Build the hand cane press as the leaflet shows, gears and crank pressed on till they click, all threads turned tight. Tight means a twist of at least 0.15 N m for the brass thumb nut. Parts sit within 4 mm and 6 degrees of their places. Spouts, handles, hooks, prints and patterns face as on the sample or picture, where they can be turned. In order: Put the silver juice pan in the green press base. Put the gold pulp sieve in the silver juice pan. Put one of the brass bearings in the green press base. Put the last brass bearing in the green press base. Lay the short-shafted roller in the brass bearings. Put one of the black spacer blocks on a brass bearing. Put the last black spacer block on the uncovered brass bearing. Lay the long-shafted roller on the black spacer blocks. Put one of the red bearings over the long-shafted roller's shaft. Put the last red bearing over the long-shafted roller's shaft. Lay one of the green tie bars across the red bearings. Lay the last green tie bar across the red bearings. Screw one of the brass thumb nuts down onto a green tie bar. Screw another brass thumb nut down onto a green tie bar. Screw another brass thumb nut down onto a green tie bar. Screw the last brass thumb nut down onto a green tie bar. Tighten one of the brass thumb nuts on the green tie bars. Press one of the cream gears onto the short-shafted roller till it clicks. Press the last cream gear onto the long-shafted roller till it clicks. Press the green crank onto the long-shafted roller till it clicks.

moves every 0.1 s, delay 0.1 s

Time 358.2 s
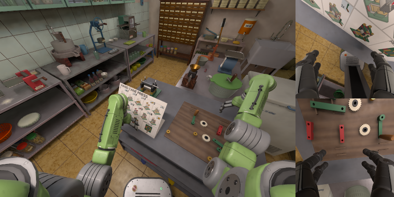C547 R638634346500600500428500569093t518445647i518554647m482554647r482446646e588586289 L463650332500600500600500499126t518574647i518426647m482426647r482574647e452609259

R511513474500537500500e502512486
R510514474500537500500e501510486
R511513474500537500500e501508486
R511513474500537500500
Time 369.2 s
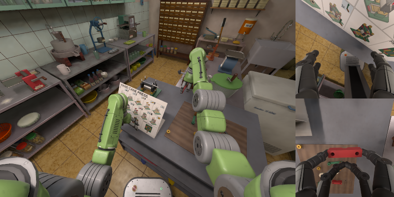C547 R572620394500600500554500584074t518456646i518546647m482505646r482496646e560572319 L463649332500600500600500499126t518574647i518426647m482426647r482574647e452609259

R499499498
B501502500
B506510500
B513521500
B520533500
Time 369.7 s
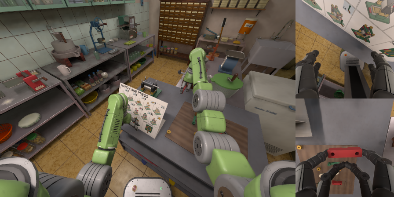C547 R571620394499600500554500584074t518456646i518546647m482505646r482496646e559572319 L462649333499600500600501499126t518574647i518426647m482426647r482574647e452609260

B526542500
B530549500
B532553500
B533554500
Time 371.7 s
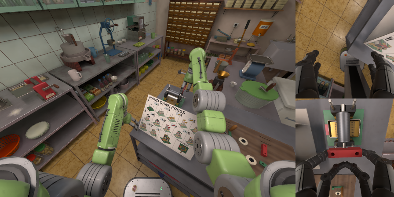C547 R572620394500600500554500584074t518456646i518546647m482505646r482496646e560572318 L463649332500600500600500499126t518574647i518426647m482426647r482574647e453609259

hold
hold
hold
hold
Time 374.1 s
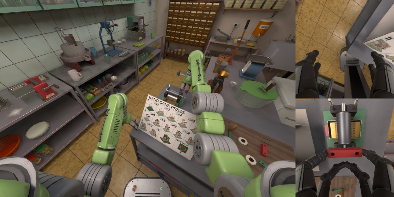C547 R570624394499600501554500584074t518456646i518546647m482505646r482496646e560575318 L463649332500600500600500499126t518574647i518426647m482426647r482574647e453609259

R500501498501500500500
hold
hold
hold
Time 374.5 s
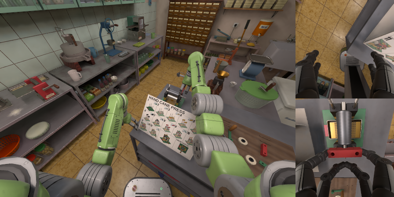C547 R570625394499600501554500584074t518456646i518546647m482505646r482496646e560576318 L463649332500600500600500499126t518574647i518426647m482426647r482574647e453609259

hold
R499502499
R499506499
R499512498
R500516498
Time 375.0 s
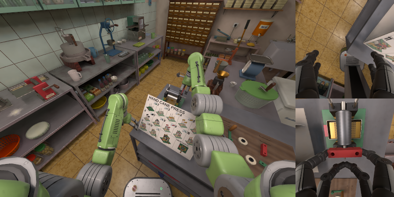C547 R570627394499600501554499584074t518456646i518546647m482505646r482496646e560577318 L463649332500600500600500499126t518574647i518426647m482426647r482574647e453609259

R500516498
R500512499
R499509498
R499506498
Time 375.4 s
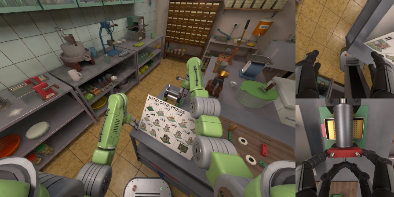C547 R570633394499600501554500584074t518456646i518546647m482505646r482496646e560581317 L463649332500600500600500499126t518574647i518426647m482426647r482574647e453609259

hold
hold
hold
Rt500529494i500457489m500464475r500535476
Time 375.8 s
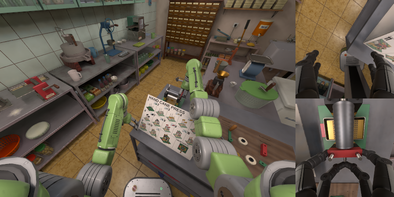C547 R570636394499600501554500584074t518456646i518546647m482505646r482496646e560582317 L463649332500600500600500499126t518574647i518426647m482426647r482574647e453609259

Rt500510499i500484499m500486494r500513494
R499498499t500499500i500501500m500501500r500500501
Rt500499500i500501500r500499500
R499497498t500499500i500501500m500501499r500499499
R500496498t500498500i500501500m500501499r500499499
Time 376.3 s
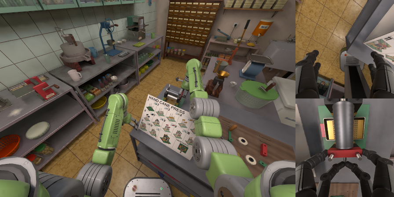C547 R570635394499600501554500584079t518454646i518548647m482507647r482494647e560582317 L463649332500600500600500499126t518574647i518426647m482426647r482574647e453609259

R500495499t500495500i500505500m500506499r500494499
R500493499t500490500i500511500m500517500r500482500
R499488498t500487500i500515499m500527500r500472500
R499482498t500484500i500515499m500533500r500466500
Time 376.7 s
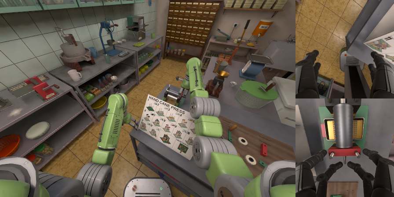C547 R570633394499600501554499584095t518445646i518556647m482518646r482482646e560581317 L463649332500600500600500499126t518574647i518426647m482426647r482574647e453609259

R499477498t500491500i500509500m500530500r500470500
R500474498t500498500i500502500m500521500r500479500
R500478498t500504500i500498500
R500486498t500505500i500496500e500493503
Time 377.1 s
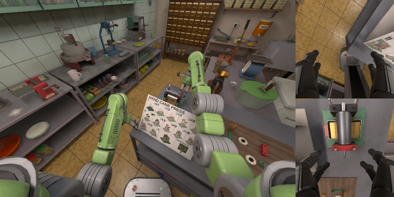C547 R570623394499600502554499584116t518435646i518567646m482552647r482448647e560575318 L463649332500600500600500499126t518574647i518426647m482426647r482574647e453609259

R503494496t500504500i500496500r500498500
R507498493t500504500i500496500
R513500487t500504500i500496500
R520500481t500504500i500496500
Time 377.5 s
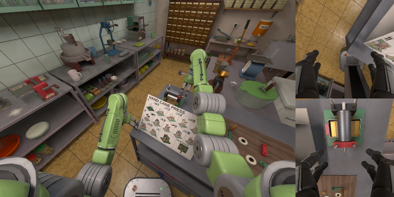C547 R572621392499600501554499584105t518441646i518561646m482554647r482446647e561574317 L463649332500600500600500499126t518574647i518426647m482426647r482574647e453609259

R527502475500501500500t500504500i500495500
R534504470i500495500
R540506465499501500500
R544508462
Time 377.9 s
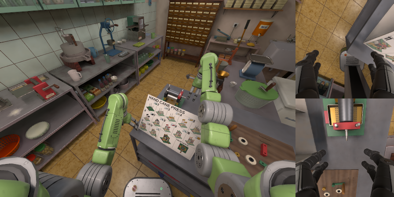C547 R585622382499600502555499584095t518445646i518556646m482554647r482446647e566578309 L463649332500600500600500499126t518574647i518426647m482426647r482574647e453609259

R544511462499501500500e518517477
R544513462499502500500e518519478
R544513462e517517479
R544514462499502499500e516512478
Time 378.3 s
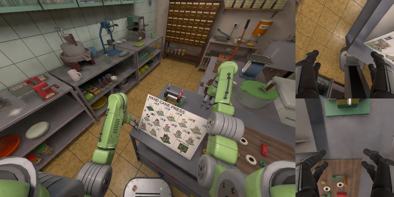C547 R605627366499600501556499583094t518445646i518555646m482554647r482446647e573585299 L463649332500600500600500499126t518574647i518426647m482426647r482574647e452609260

R544515462499502499500
R543515462500502500500
R543516462500502500500
R543516463499502499500
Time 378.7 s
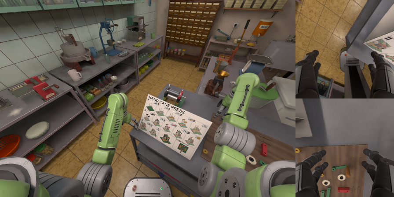C547 R624634349499600501559500581094t518445646i518555646m482554647r482446647e580591289 L463649332500600500600500499126t518574647i518426647m482426647r482574647e452609260

R543516463499502499500
R542516463
R543515462500502499500
R543514462500502499500
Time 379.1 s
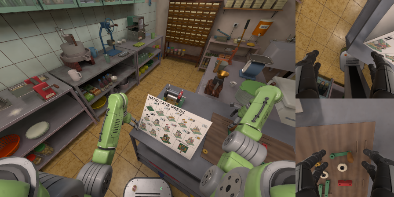C547 R643642334499600501560500580094t518445646i518555646m482554647r482446647e588596282 L463649333500600500600500499126t518574647i518426647m482426647r482574647e452609260

R544513462
R543512462500501499500e524508489 Le500499501
R544510462500502499500e526505489
R543509463e526501489 Le500500501
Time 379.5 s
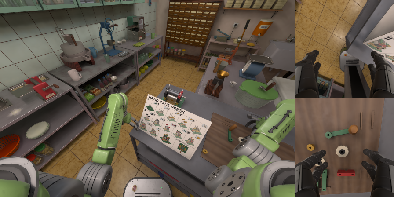C547 R662648318499600500562500578094t518445646i518555646m482554647r482446647e598599277 L463649333500600500600500499126t518574647i518426647m482426647r482574647e452609260

R541506465500501499500e526497489 Le500498501
R536503468
R529501474
R522500480
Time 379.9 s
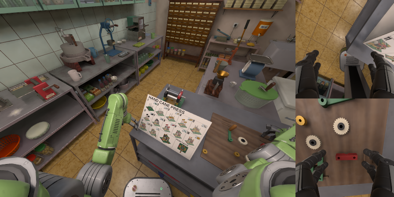C547 R679651303499600501563500577094t518445646i518555646m482554647r482446647e609598272 L463649333500600500600500499126t518574647i518426647m482426647r482574647e452609260

R515499486
R509499491499501499500
hold
R500498499500500499500
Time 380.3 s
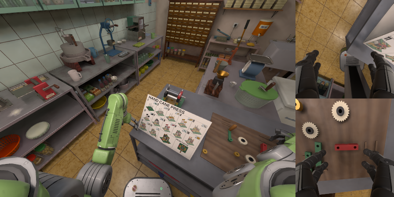C547 R686651298499600500564501577094t518445646i518555646m482554647r482446647e614595270 L463649333500600500600500499126t518574647i518426647m482426647r482574647e452609260

R499498499
hold
hold
hold
hold
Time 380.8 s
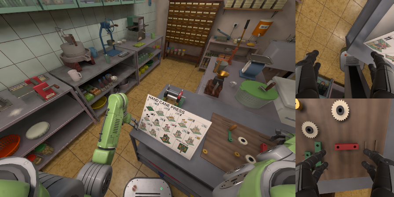C547 R686651298500600500564500577094t518445646i518555646m482554647r482446647e614596270 L463649333500600500600500499126t518574647i518426647m482426647r482574647e452609260

hold
R498499500
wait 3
R500503500
R500508501
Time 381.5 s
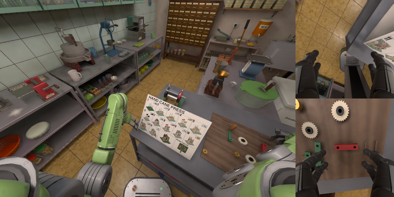C547 R686651298500600500564500577094t518445646i518555646m482554647r482446647e614596270 L463649333500600500600500499126t518574647i518426647m482426647r482574647e452609260

R501515501
R502520502
R501520501
R499518500
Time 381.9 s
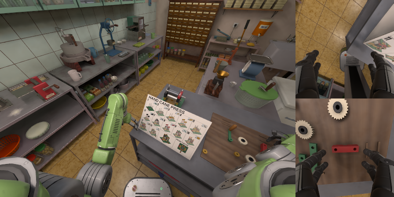C547 R687658299500600500564500577094t518445646i518555646m482554647r482446647e615597270 L463649333500600500600500499126t518574647i518426647m482426647r482574647e452609260

R499514499
R499509499
R499504499
hold
